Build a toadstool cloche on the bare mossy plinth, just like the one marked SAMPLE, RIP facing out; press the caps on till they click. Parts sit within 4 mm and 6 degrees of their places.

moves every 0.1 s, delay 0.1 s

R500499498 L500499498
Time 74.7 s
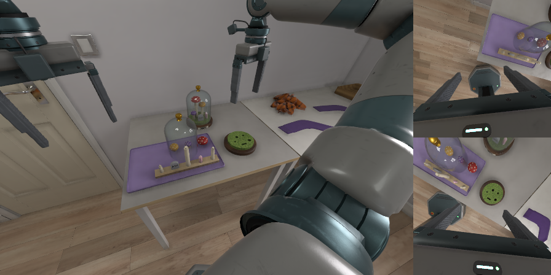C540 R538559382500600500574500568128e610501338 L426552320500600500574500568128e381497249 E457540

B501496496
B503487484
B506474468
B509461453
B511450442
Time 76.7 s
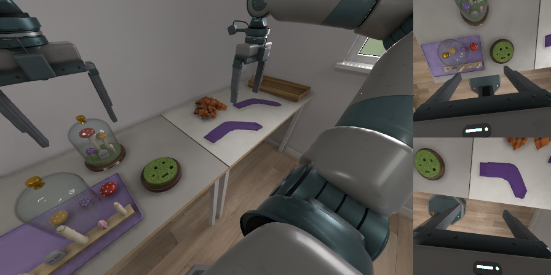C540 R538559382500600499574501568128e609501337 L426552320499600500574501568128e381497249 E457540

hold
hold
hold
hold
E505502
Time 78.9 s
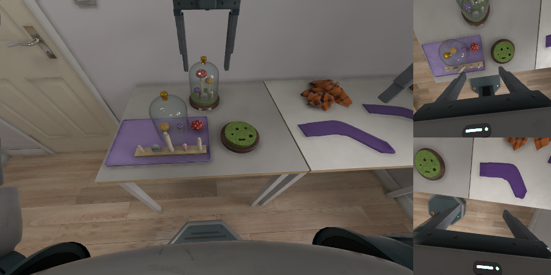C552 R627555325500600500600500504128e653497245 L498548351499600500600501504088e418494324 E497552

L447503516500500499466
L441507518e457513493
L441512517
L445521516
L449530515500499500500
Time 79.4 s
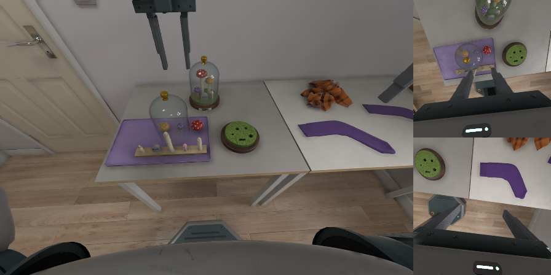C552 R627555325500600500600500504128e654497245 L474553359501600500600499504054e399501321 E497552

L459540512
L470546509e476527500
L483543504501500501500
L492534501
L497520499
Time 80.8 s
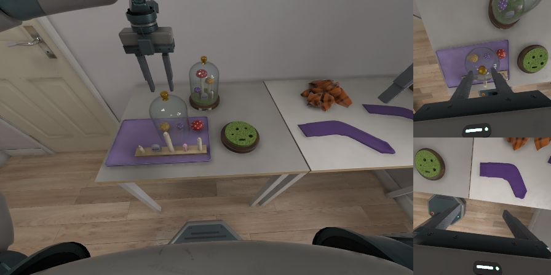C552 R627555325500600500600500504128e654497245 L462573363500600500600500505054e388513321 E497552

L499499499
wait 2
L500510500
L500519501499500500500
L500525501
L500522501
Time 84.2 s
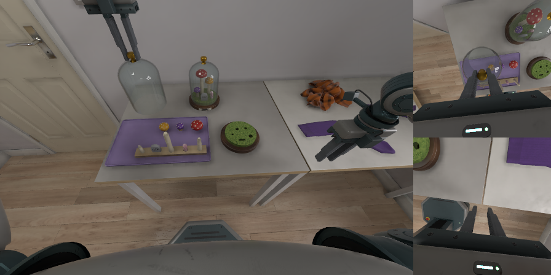C552 R601611315499600500600501505031e663568262 L433558387500600499600500505027e386511319 E497552

R460492506e475536557 L469510523
R455490507e474518560 L466512526
R451490507e474501561 L466516526
R447489507e471494563 L466522525
R442489507e465492566 L472526519
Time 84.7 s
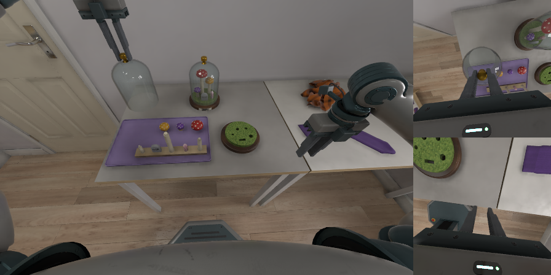C552 R582608318501600500600499505031e652576288 L419565398500600499600500505027e388516321 E497552

R438488508e459489568 L482527513
R435488509e455481567 L491520506
R434487509e454471563 L497510501
R434487509e451463558
R434487509e452456551
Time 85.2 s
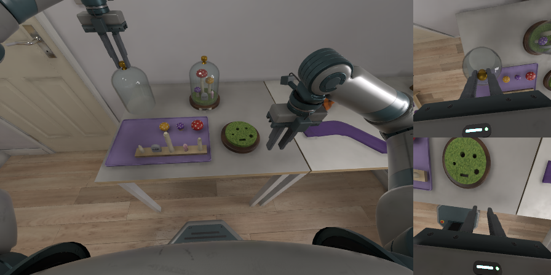C552 R554602323501600500600499505031e632566317 L415573402500600499600500505027e387520322 E497552

R433487509e449452546
R433487509e448447540
R434488509e446450534
R434487510e442462530
R434488510
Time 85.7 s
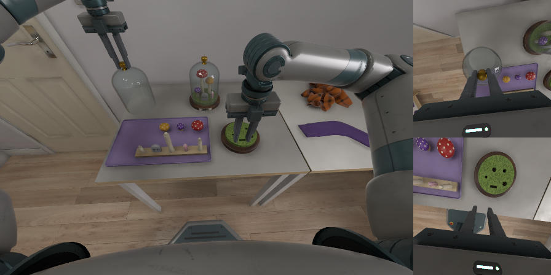C552 R525597327502600500600498505031e607544336 L415573402500600499600500505027e387520322 E497552

R433488509
R433492509
R433495509
R435504509
R437514509
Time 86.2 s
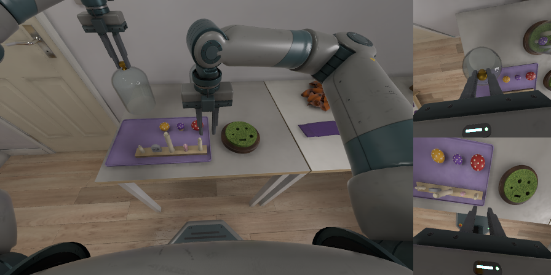C552 R495595332501600499600499505031e577539345 L415573402500600499600500505027e387520322 E497552

R447529508
R460542506
R476545503
R489539501
R497525500
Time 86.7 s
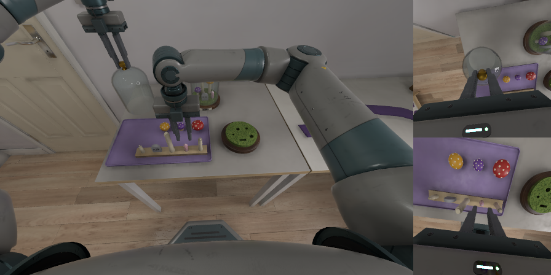C552 R479611334501600499600499505031e562549346 L415573402500600499600500505027e388520322 E497552

hold
hold
hold
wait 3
R502498498 L503497498
hold
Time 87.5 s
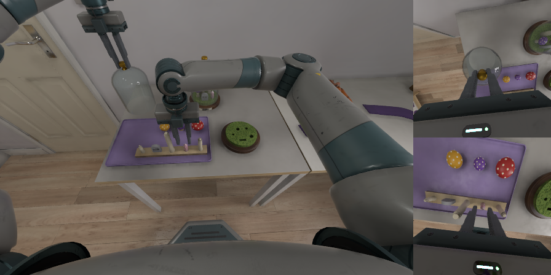C552 R479614335500600500600500505031e562552346 L415573402500600499600500505027e387520322 E497552

hold
R501499499
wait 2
R502507500501500500500
R502515500
R502522500
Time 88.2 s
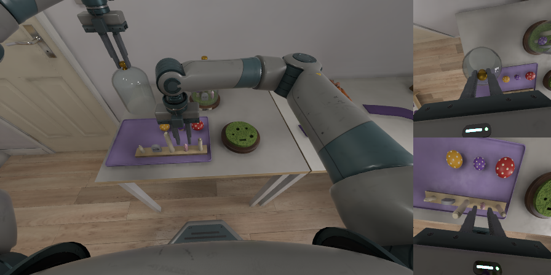C552 R479615335500600500600500505031e563553346 L415573402500600499600500505027e388520322 E497552

R502524499
R501522499
R501517499
R501509499
hold
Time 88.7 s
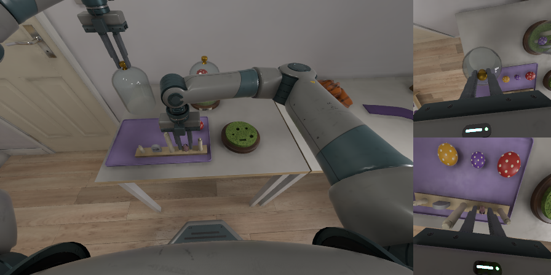C552 R479624335500600500600500505031e563559346 L415573402500600499600500505027e388520322 E497552

R501500499
R501499499500500500469
hold
hold
hold
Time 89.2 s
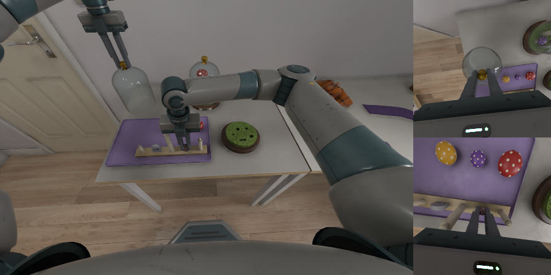C552 R479625335500600500600500505014e563559346 L415573402500600499600500505027e388520322 E497552

R501497499
R501487499
R501475499
R503458500
R506446500
R512439502
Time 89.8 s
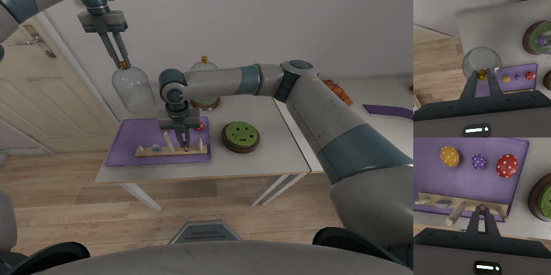C552 R480615335500600500600500505014e563552346 L415573402500600499600500505027e388520322 E497552

R520440503e517460498
R534450506e531467496
R547462508e545479494
R557477510
R563488511
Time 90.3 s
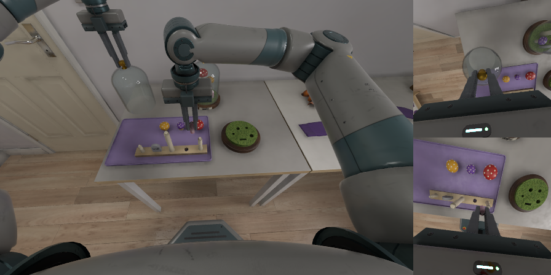C552 R493593338500600500600500505014e579538344 L416572402500600500600500505027e388520322 E497552

R565495512e564500484
R565496512e564490479
R565496512e564489475
R565496512e561496473
R566498512e558504471
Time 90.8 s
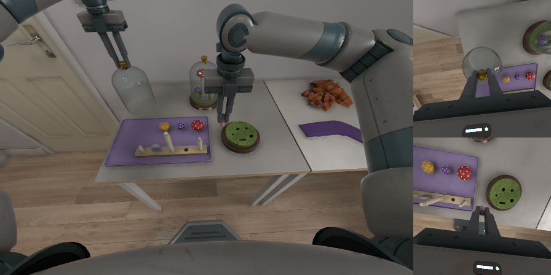C552 R521591343500600500600500505014e607536335 L415573402500600499600500505027e387520322 E497552

R564502512
R557514510
R548529508
R534544505
R521552503
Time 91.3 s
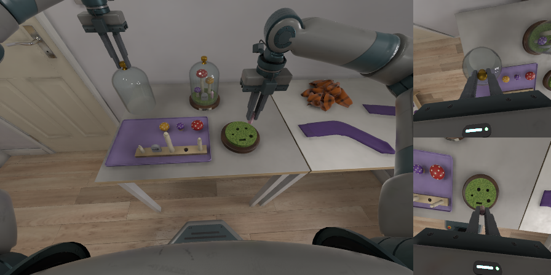C552 R546597348500600500600500505014e627544323 L415573402500600499600500505027e387520322 E497552

R509548501
R503537500
R501520499
R500508499
R500501499 L500498498
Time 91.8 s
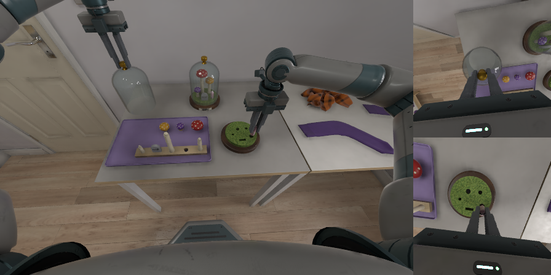C552 R550614349500600500600500505014e629552321 L415573402500600499600500505027e387520322 E497552

hold
R500499499
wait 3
R499498499
hold
hold
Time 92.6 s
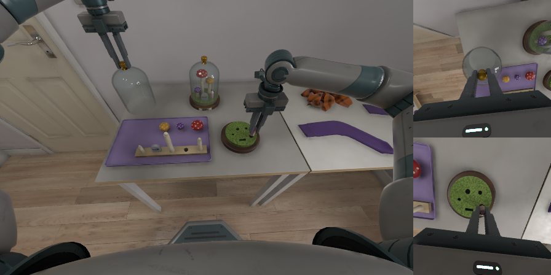C552 R549614349500600500600500505014e629552321 L415573402500600499600500505027e387520322 E497552

hold
R500500499
R500501499
R499504498
R499505498
R499506499
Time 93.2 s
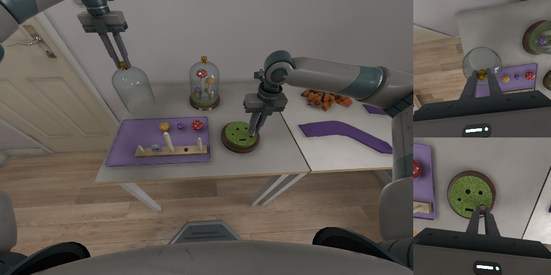C552 R549615349500600500600500505014e629553321 L415573402500600499600500505027e387520322 E497552

R500505499
R500506499
R500506499
R500507498
R500506498
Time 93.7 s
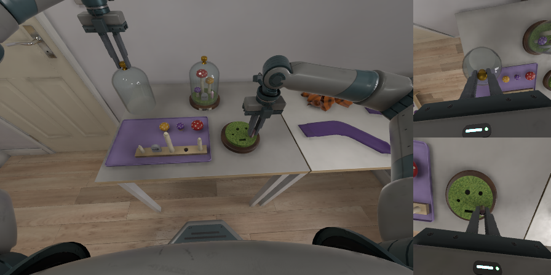C552 R549618349500600501600500505014e629554321 L415573402500600499600500505027e387520322 E497552

R500505498
hold
R500500498
hold
R500498498
Re499498501
hold
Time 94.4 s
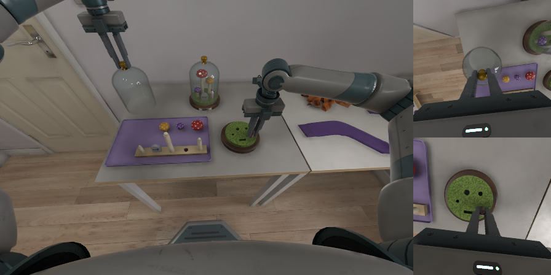C552 R549620349500600501600500505014e629555321 L415573402500600499600500505027e387520322 E497552

hold
hold
R500499499500500500510
R500499499500500500509
R500496499
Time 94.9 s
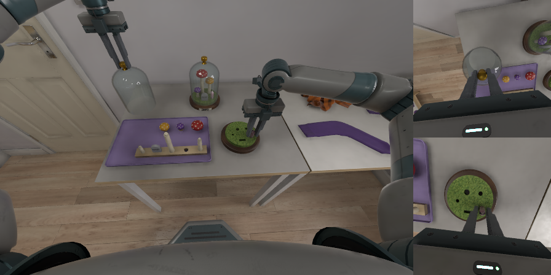C552 R549620349500600500600500505024e629555321 L415573402500600499600500505027e387520322 E497552

R500485499
R499470499
R498453499
R495441498
R488435497e486464510
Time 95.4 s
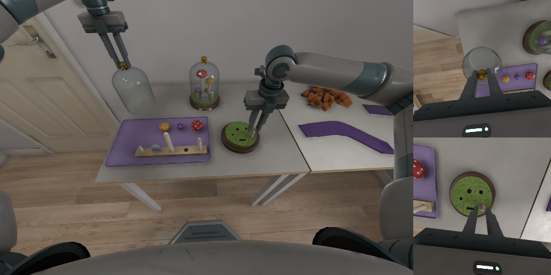C552 R549606349500600501600500505023e628548322 L415573402500600499600500505027e387520322 E497552

R479436496500500500529e481462513
R466446493
R454457491
R443470489
R437479488
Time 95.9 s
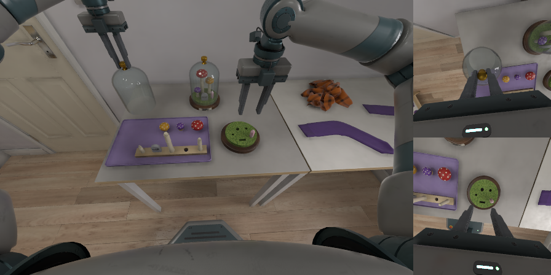C552 R533584346500600501600500505052e614533330 L415573402500600499600500505027e387520322 E497552

R434485488
R434487487
R434487487500500501500
R434487487
R434486488e437484511
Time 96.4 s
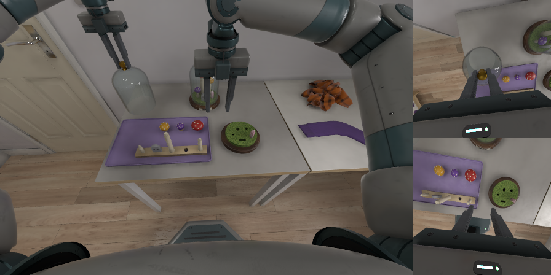C552 R504578341501600500600499505052e586526341 L415573402500600499600500505027e387520322 E497552

R435486488500500501500
R435486487
R435487487
R435487487
R437489488500500501500
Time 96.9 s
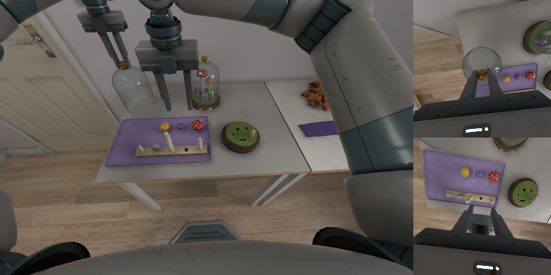C552 R474572336501600500600499505052e557519342 L415573402500600499600500505027e388520322 E497552

R443498489
R451512491
R462533493
R472550495
R481561496e485536505
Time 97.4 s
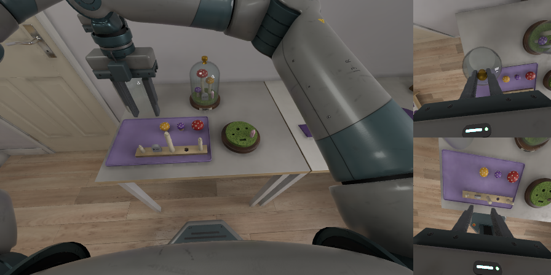C552 R454577333501600500600499505052e539520340 L416573402500600500600500505027e388520322 E497552

R488565496e489537505
R494565497
R497562497
R499552498
R500538499
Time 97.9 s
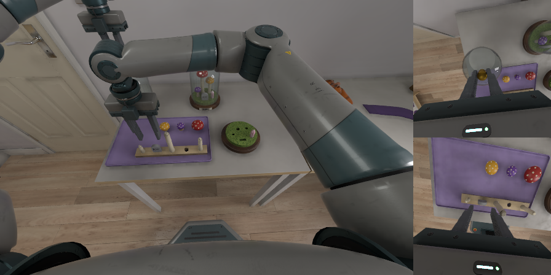C552 R449608332500600500600500505052e533539342 L416573402500600499600500505027e388520322 E497552

R501521499
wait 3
R501499499
hold
hold
R502500499
hold
